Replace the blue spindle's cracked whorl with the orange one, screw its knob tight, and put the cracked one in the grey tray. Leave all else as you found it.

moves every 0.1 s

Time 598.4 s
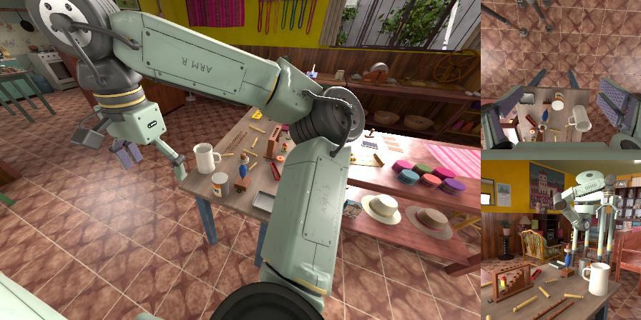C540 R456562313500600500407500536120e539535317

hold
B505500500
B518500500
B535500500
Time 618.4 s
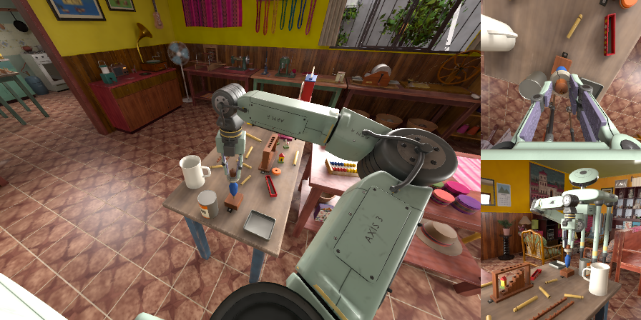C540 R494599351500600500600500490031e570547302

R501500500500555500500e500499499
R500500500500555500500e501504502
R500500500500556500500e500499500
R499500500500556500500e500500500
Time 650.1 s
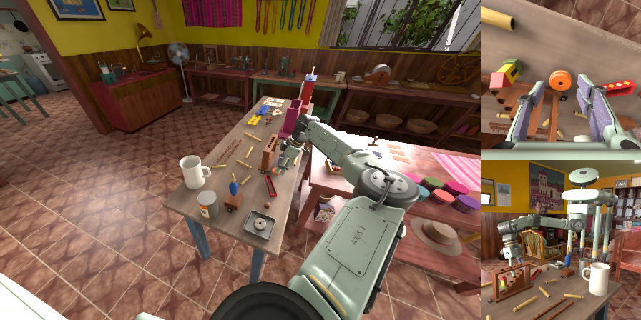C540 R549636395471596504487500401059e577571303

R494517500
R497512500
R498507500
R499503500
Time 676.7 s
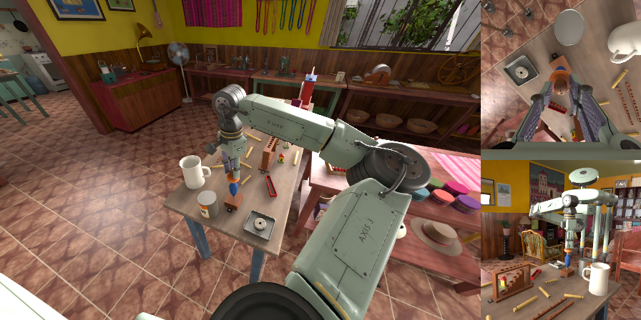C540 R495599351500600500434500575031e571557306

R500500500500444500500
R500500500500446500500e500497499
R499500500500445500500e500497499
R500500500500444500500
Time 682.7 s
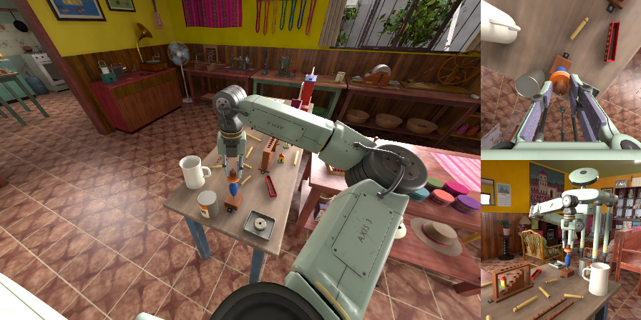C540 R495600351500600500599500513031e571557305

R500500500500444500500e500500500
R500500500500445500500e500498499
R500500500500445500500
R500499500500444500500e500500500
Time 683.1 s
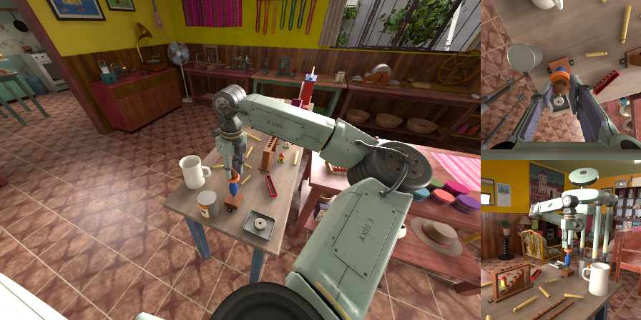C540 R495600351500600500561500579031e571556305

R500500500500445500500e500500500
R501500500500446500500e500500500
R500500500500445500500e500498499
R500500500500445500500
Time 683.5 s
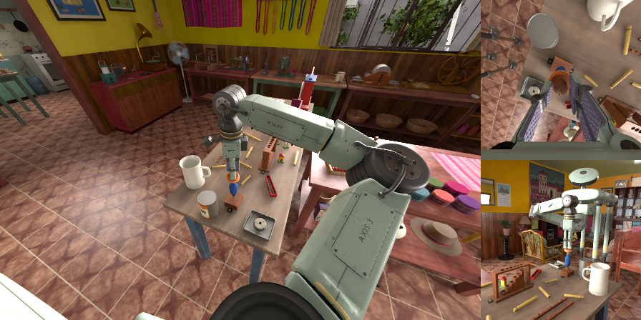C540 R495600351500600500497500600031e571556305

R500500500500445500500e500500500
R499500500500445500500e500499500
R500500500500445500500e500499500
R500500500500446500500e500498499
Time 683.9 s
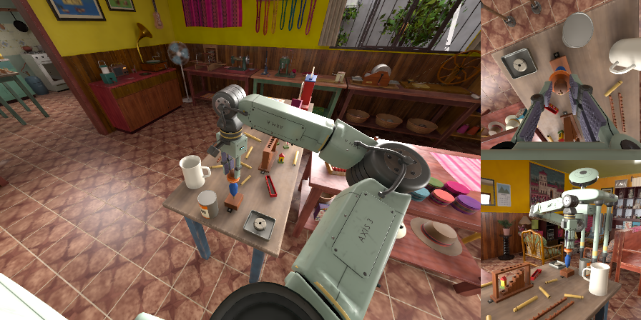C540 R495600351500600500422500562031e571556305

R500500500500444500500
R500500500500444500500e500496498
R500500500500445500500
R501500500500445500500e500505502
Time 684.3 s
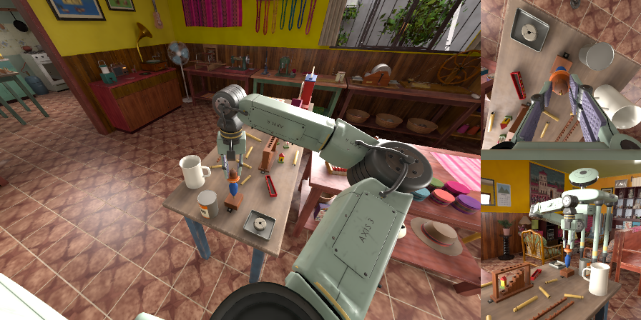C540 R495600351500600500400500498031e571556305

R500500500500447500500
R500501501500454500500
R500500500500465500500
R500500500500482500500
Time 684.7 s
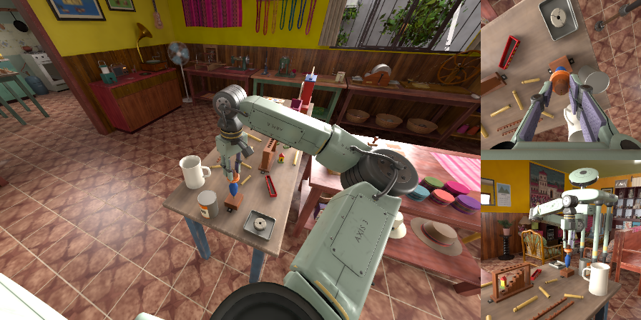C540 R495600351500600500427500431031e571561307

R500500500500493500500
hold
hold
R500500500500506500480e500488496
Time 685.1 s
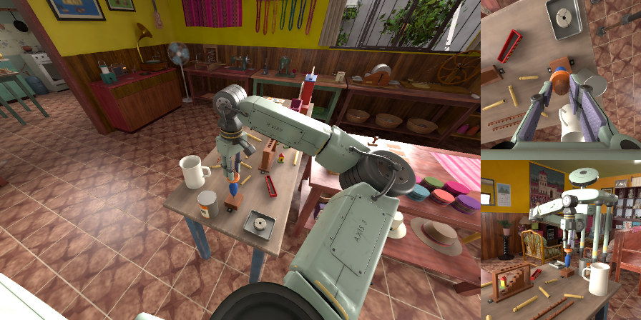C540 R495600351500600500432500427031e570562308

R500500500500515500500e501477491
R500499499500532500500
R500500500500547500500
R500500500500556500500
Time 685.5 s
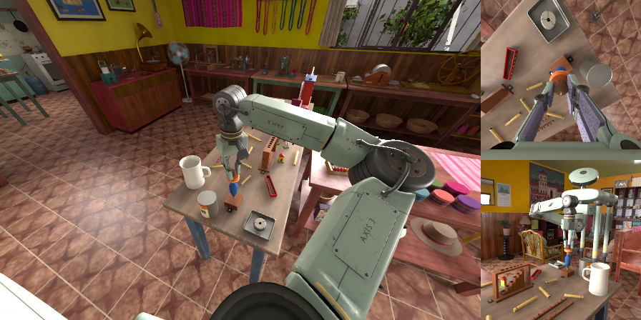C540 R495600351500600500408500461022e571554304

R500500500500558500500e499486494
R500500500500559500500
R500500501500558500500e498487495
R500500501500558500500e499497499
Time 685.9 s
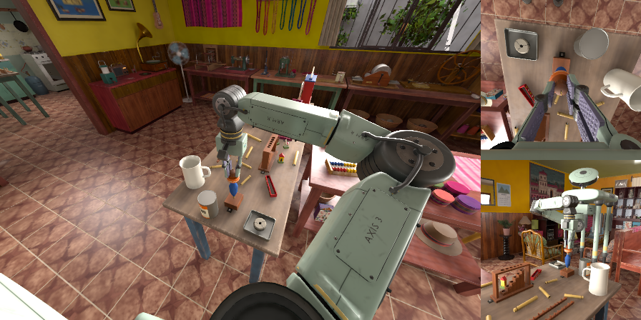C540 R495600351500600500408500540021e570547302

R500500501500559500500e500501501
R500500501500559500500e500503502
R500500501500558500500e500500500
R500500501500559500500e500502501
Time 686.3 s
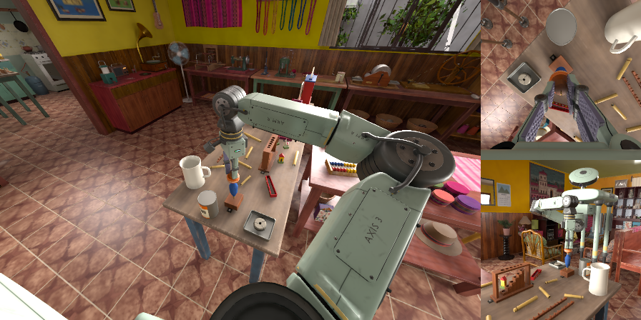C540 R495600351500600500467500594021e570548302

R500500501500559500500e499500501
R500500501500559500500e499496499
R500500501500559500500e499499500
R500500501500559500500e499499500
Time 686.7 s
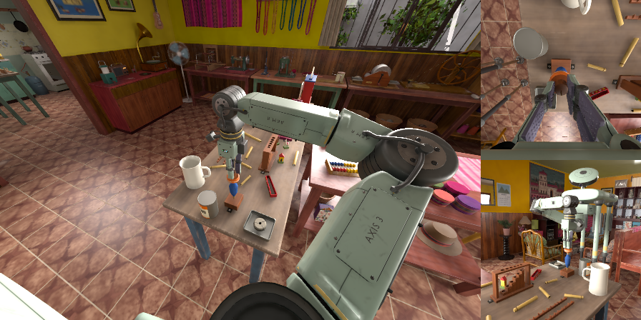C540 R495600351500600500547500588021e570547302

R500500501500559500500e500502501
R500500501500559500500e500499500
R501500501500558500500e501503501
R501500501500558500500e500500500
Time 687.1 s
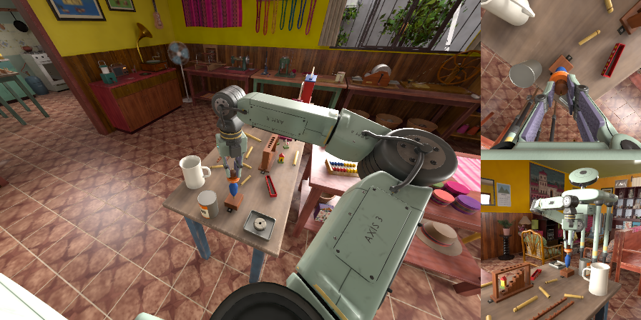C540 R495600351500600500594500535021e570547302

R501500501500559500500e501503501
R501500501500559500500e501500499
R501500501500558500500e501502500
R501500501500559500500e500499499
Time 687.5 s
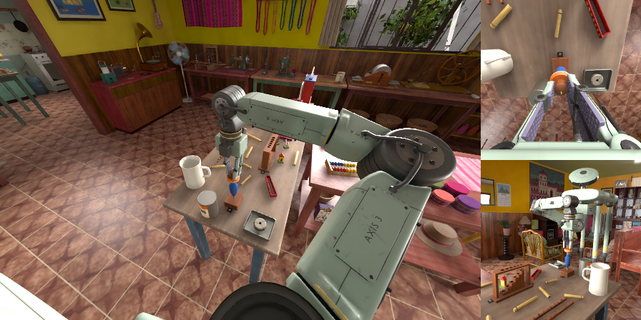C540 R495600351500600500584500445021e570547302

R501500500500558500500e502503500
R501500500500559500500
R501500500500556500500e500495497
R501500500500547500500e501502500
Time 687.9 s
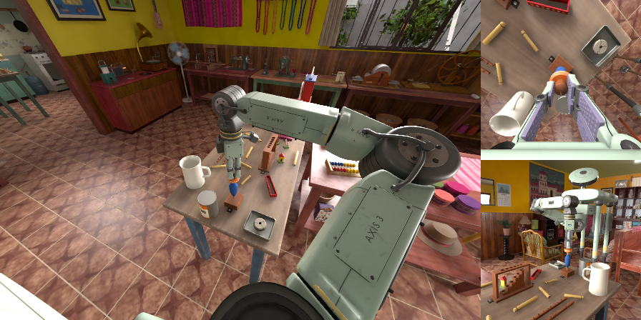C540 R495600351500600500518500402021e570546301

R501500500500536500500
R500500500500522500500
R500500500500512500500
R500500500500505500500
